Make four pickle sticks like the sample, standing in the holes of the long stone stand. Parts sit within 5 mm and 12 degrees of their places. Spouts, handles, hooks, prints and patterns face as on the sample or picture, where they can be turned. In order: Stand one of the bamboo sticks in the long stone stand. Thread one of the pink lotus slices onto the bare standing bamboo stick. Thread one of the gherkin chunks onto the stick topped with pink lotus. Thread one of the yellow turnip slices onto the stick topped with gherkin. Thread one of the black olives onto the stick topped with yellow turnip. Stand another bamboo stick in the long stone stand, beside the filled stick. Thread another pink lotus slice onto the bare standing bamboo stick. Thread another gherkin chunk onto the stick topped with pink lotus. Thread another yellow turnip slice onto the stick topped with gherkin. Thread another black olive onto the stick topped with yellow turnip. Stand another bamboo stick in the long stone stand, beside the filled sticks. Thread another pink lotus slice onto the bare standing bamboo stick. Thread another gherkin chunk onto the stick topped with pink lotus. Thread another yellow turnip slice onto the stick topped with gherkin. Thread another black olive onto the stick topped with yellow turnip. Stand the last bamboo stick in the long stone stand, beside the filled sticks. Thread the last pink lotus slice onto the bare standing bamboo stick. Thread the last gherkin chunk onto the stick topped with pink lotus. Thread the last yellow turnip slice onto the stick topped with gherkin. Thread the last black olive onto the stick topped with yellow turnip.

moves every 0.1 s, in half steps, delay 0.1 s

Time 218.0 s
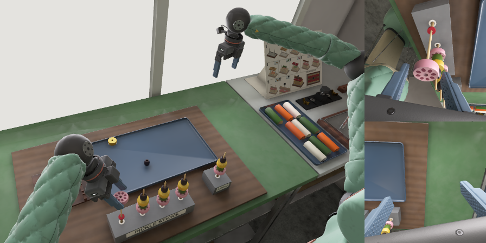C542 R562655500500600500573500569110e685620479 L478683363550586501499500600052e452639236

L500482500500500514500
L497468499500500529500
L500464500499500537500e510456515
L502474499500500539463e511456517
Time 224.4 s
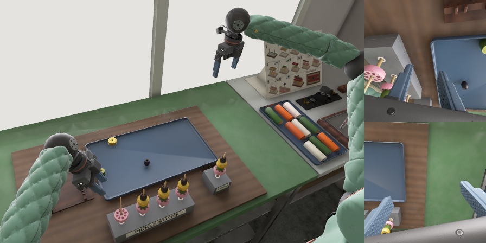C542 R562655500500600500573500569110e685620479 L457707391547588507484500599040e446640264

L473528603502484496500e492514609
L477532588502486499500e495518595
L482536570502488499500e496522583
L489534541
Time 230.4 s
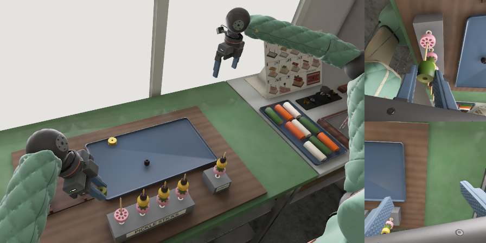C542 R562655500500600500573500569110e685620479 L465675362550586507487500599026e453639232

hold
hold
hold
L517498500
L534498504
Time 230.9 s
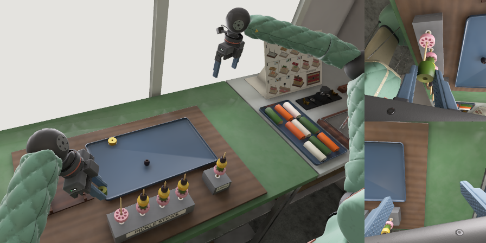C542 R562655500500600500573500569110e685620479 L466676362550586507487500599026e453639233

L548498506
L555500506
L547504505e498490516
L534508504
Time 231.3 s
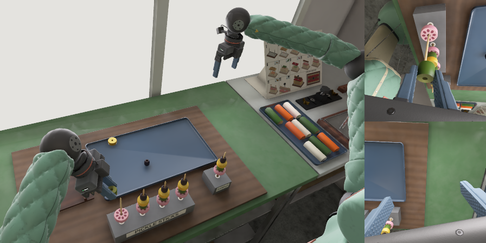C542 R562655500500600500573500569110e685620479 L473676363550587507487500599026e453639233

L518512502
L509516499
L503518498
L502520499
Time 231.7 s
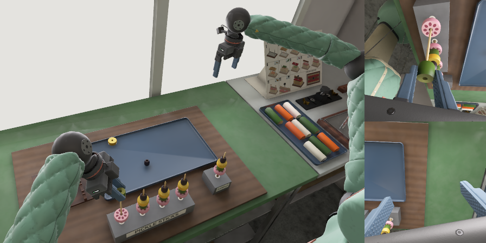C542 R562655500500600500573500569110e685620479 L478679364550587506487500599026e453638233

L502524499
L502530499
L503540498
L503550498e493510514
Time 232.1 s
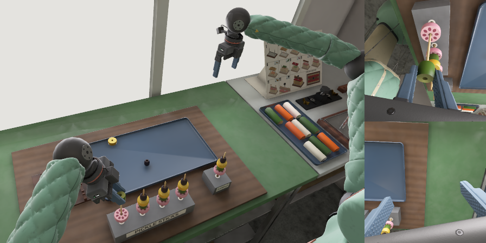C542 R562655500500600500573500569110e685620479 L478684364550586507487500599026e452640233

L502554499
L502554499
L502556499
L502554499
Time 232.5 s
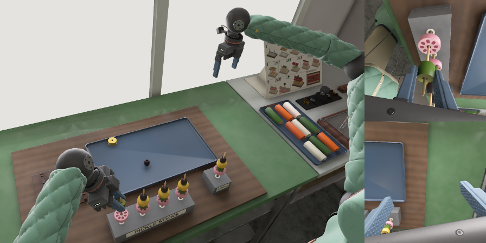C542 R562655500500600500573500569110e685620479 L478694364550586507487500599026e451643233

L502546499
L503534498e495502518
L503520498e496498515
hold
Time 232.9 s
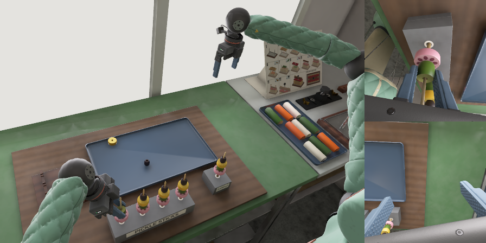C542 R562655500500600500573500569110e685620479 L478704364550586507487500599026e451646233

hold
hold
L503500501500500500516
L503496501
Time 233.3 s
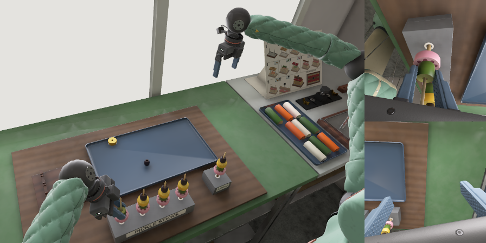C542 R562655500500600500573500569110e685620479 L478704364550586507487500599026e451646233

hold
hold
hold
hold
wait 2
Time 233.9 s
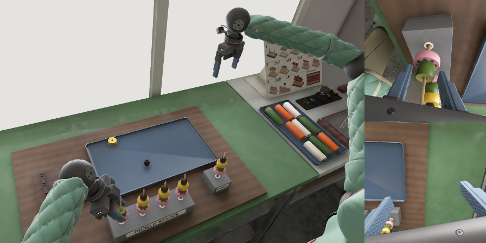C542 R562655500500600500573500569110e685620479 L478704364550586507487500599042e450646233

L488492496
L471484496
L449476496500502500500
L437472504498504501507
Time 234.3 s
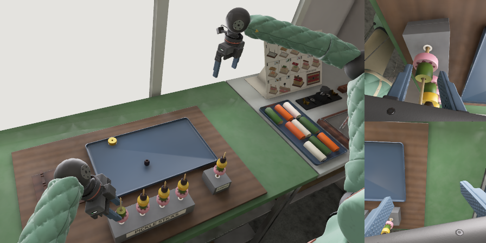C542 R562655500500600500573500569110e685620479 L472701363550586506488500599042e451646233

L446484539498514501500e485476571
L465498577501524502500e478468617
L482510602501530502500e475470645
L490514606500532500500e478480650
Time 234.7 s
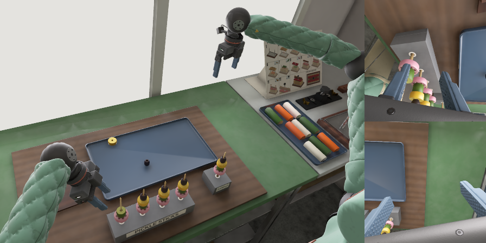C542 R562655500500600500573500569110e685620479 L463700373550586501499500600049e448643244

L491514605500532500500e485486653
L490514603501530502500
L489514602501530502500
L490514603501530502500
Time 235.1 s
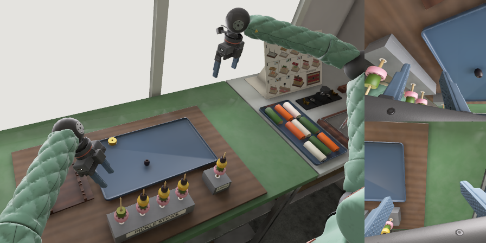C542 R562655500500600500573500569110e685620479 L461704395549586490521500598049e446639271

L489514604500532500500e511512655
L487514603500532500500e518516655
L489514604501530502500e525518652
L487516603501530502500e532528650
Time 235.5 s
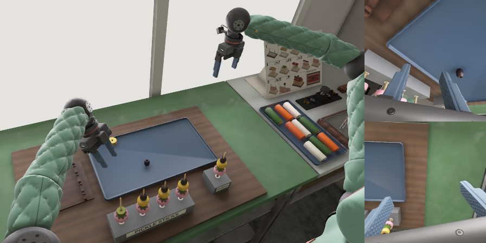C542 R562655500500600500573500569110e686620479 L458708419545586477545500589049e449641306

L487514603501530502500e540532652
L486514601501530502500e548536653
L485514599501530502500
L486514594501530502500
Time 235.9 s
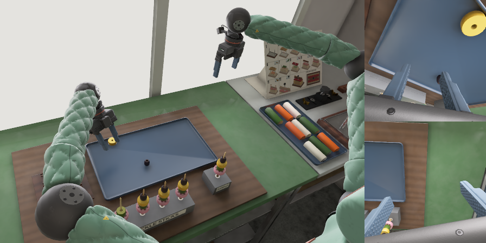C542 R562655500500600500573500569110e686620479 L455711441539586468563500578049e458646334

L486522579501526502500
L488526561501520502500
L493530536501512502500
L496526515e530532552
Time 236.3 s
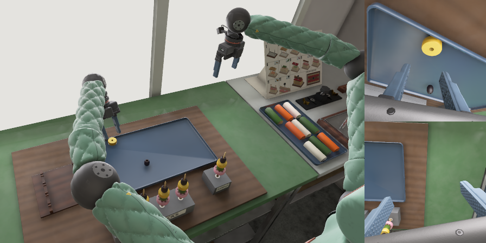C542 R562655500500600500573500569110e686620479 L454717456534586463574500567049e467653352

L496516501
L498508497
hold
L501500497
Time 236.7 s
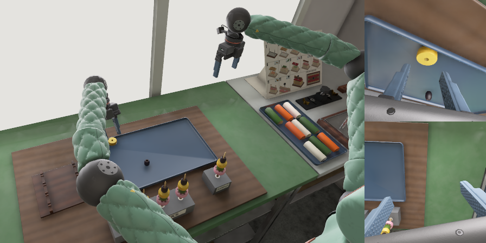C542 R562655500500600500573500569110e686620479 L453719456534587463574500567049e468654353

hold
hold
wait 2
L500496493
L499496491
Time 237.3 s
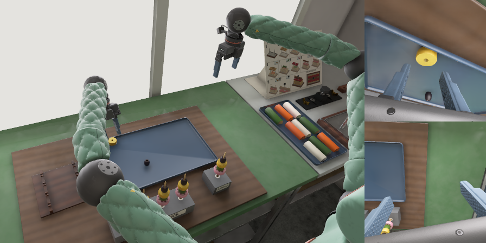C542 R562655500500600500573500569110e686620479 L453720456533587463574500567049e467654353

hold
L499498496
hold
hold
L499506496
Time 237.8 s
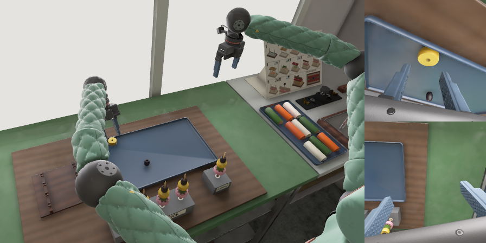C542 R562655500500600500573500569110e686620479 L453720456533587463574500567049e467654353

L499516496500500500495
L499524496
L501524497
L501522497500500500495
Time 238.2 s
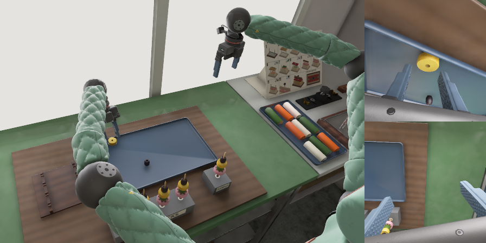C542 R562655500500600500573500569110e686620479 L453724456534587463574500567044e467657353

L501518497
L499508496500502500495
hold
L501498497500500500495
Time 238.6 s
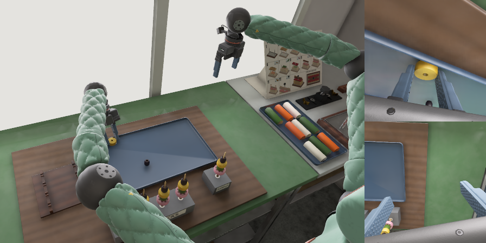C542 R562655500500600500573500569110e686620479 L453727456533587463574500567035e467658353

L501498497
hold
hold
L501482494
L501462494e516496520
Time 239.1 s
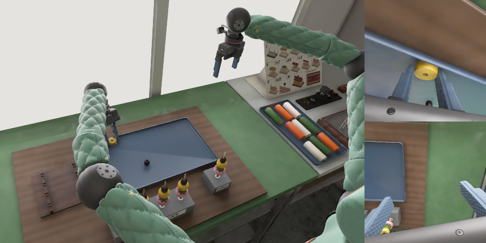C542 R562655500500600500573500569110e686620479 L453726456533586463574500567034e467658353

L502436492e516482516
L503418486500498500500e513474508
L506412462502494499500e492468477
L510416436502492499500e474462443
